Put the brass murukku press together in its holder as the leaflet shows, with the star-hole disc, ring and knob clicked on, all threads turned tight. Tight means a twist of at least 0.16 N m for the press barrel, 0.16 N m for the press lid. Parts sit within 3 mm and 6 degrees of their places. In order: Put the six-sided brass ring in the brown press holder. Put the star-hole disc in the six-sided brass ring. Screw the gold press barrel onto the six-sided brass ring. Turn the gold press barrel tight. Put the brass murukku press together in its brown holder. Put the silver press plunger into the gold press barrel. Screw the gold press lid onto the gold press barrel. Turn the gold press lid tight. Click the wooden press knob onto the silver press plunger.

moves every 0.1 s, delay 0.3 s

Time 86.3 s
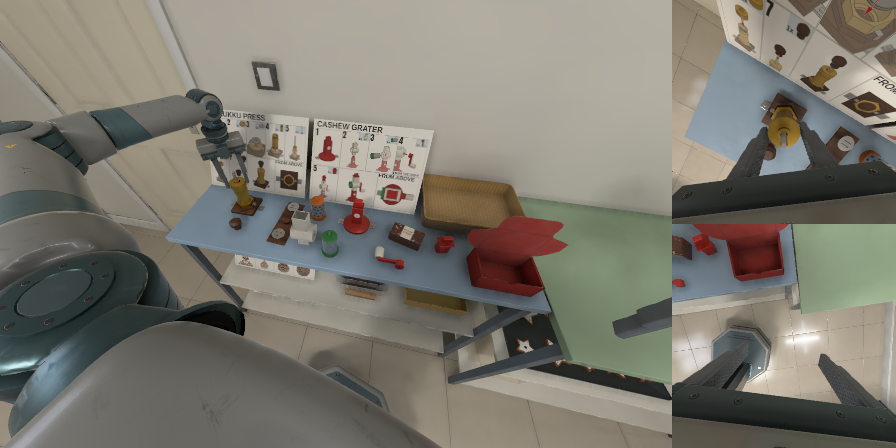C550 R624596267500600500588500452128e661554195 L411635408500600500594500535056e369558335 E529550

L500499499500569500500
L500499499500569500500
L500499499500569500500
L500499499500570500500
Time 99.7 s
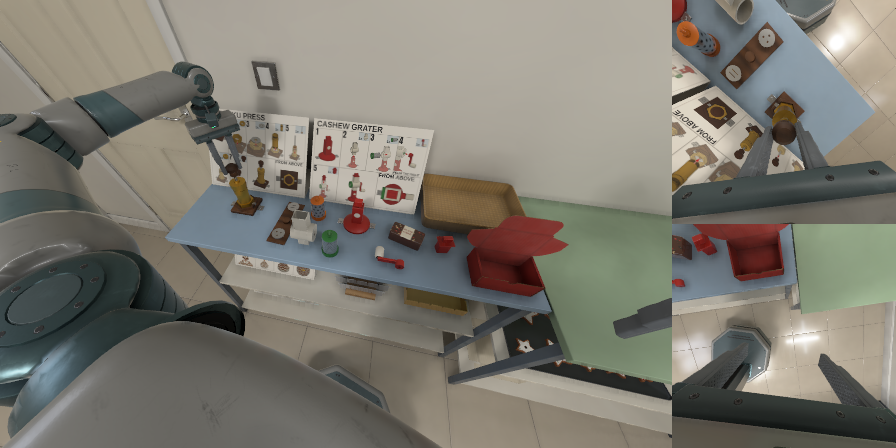C550 R624596267500600500588500452128e661554195 L411620409501600500424501435040e369556335 E529550

L499503500
L499500500
L499498500
L500498499
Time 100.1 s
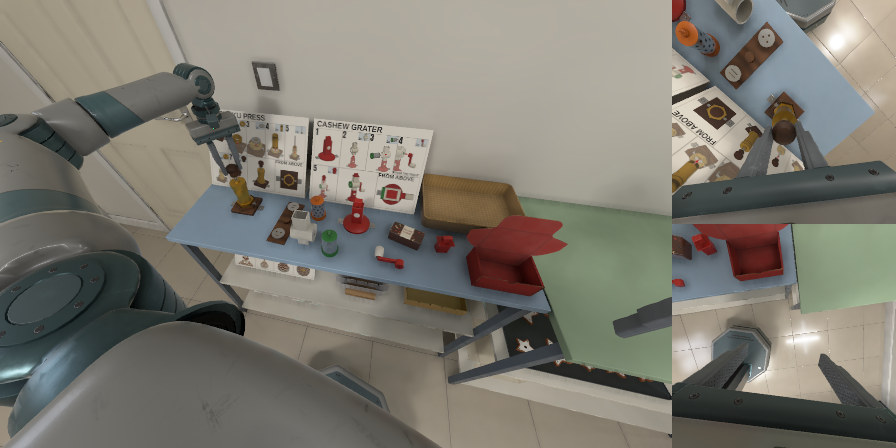C550 R624596267500600500588500452128e661554196 L411620409500600500424500435040e368556335 E529550

L500498499
hold
hold
L500498499500500500516
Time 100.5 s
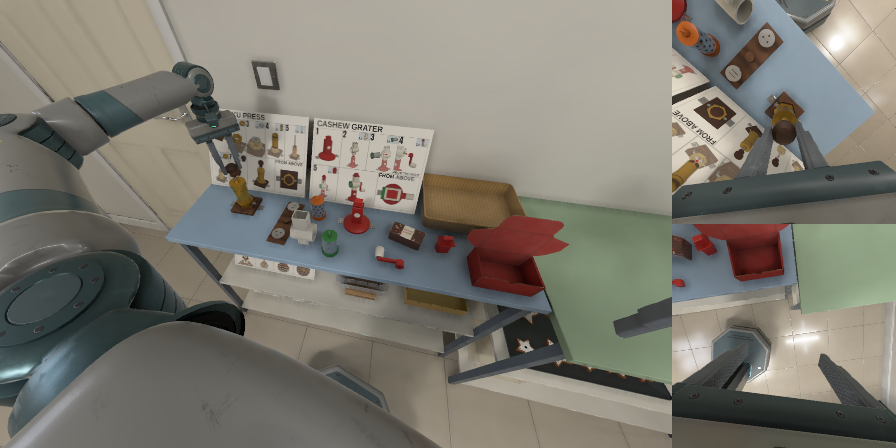C550 R624596267500600500588500452128e661554195 L411620408501600500424500435040e369556335 E529550

hold
hold
hold
L500493498
L500483498
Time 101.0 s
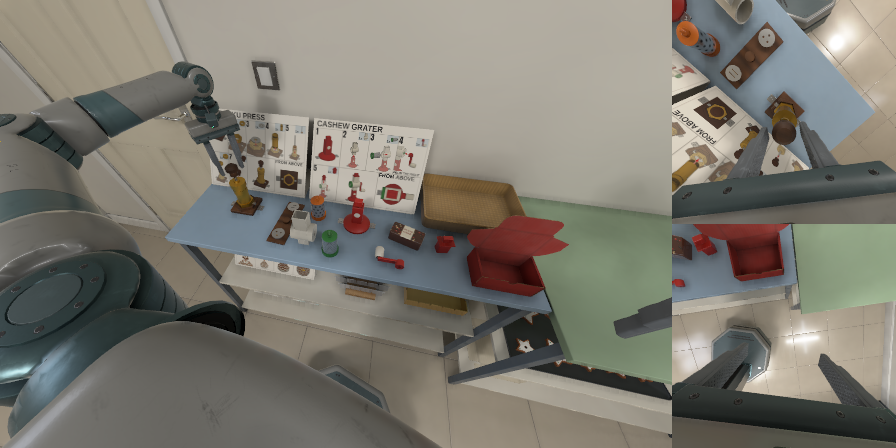C550 R624596267500600500588500452128e661554195 L411620409501600500424500435056e369556334 E529550

L502468494
L506453486
L512449471
L519457455
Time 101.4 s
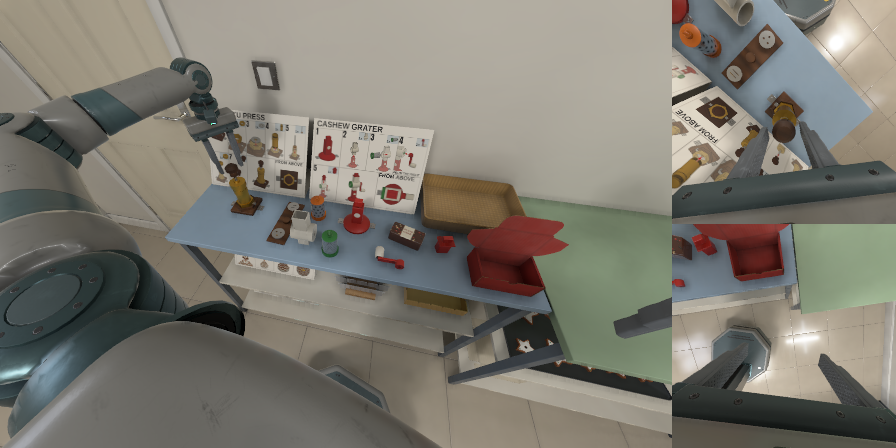C550 R624596267500600500588500452128e661554195 L411617408501600500424500435056e369555334 E529550

L521472449
L519485454
L513493468
hold
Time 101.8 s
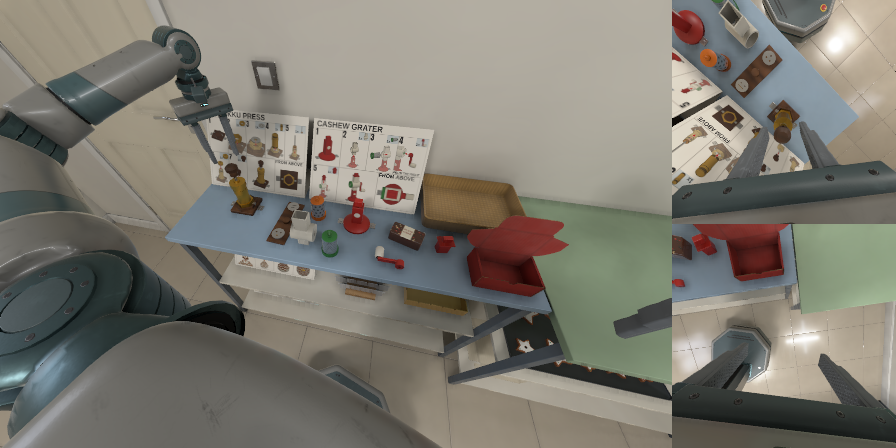C550 R624596267500600500588500452128e661554195 L416601398500600501424501435056e366553332 E529550

hold
hold
hold
L500499498
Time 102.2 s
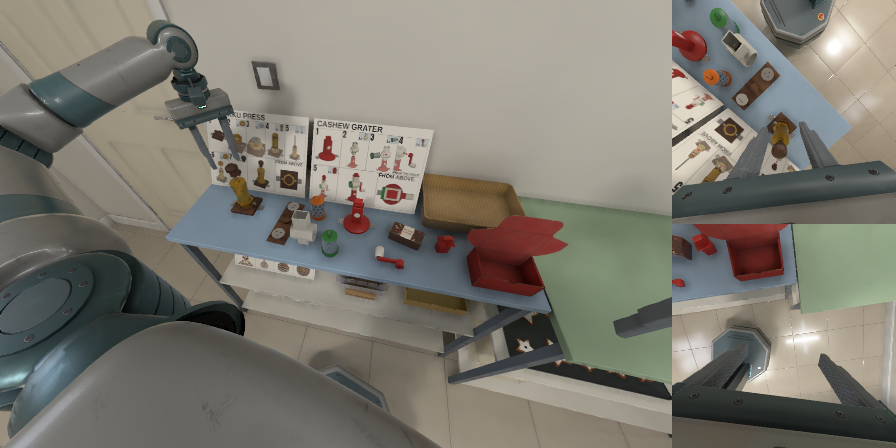C550 R624596267500600500588500452128e661554195 L420598388500600501424501435056e363552328 E529550

hold
hold
hold
hold
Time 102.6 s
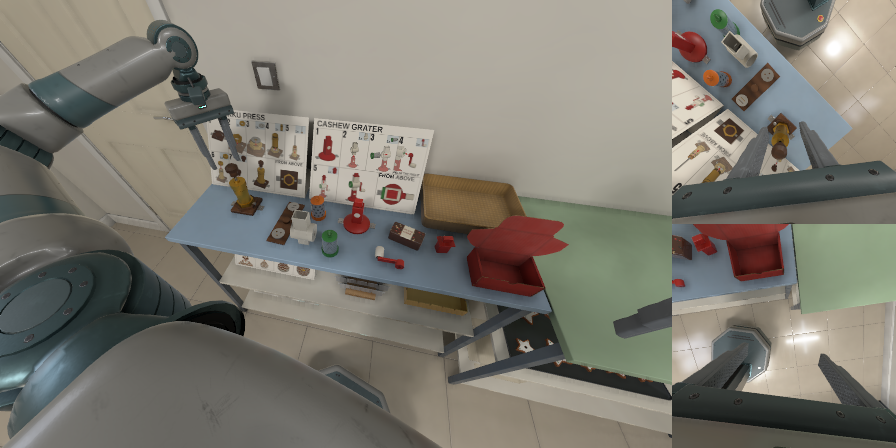C550 R624596267500600500588500452128e661554195 L420598388501600500424500435056e363552328 E529550

hold
hold
hold
hold
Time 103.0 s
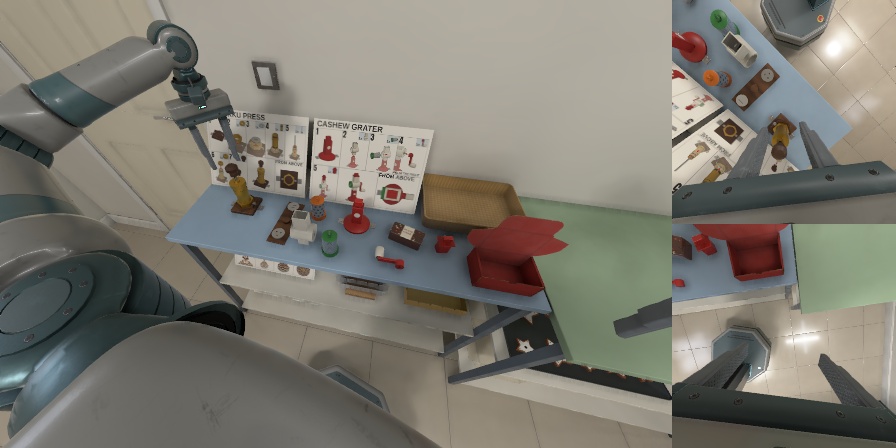C550 R624596267500600500588500452128e661554195 L420598388501600500424500435056e363552328 E529550

done
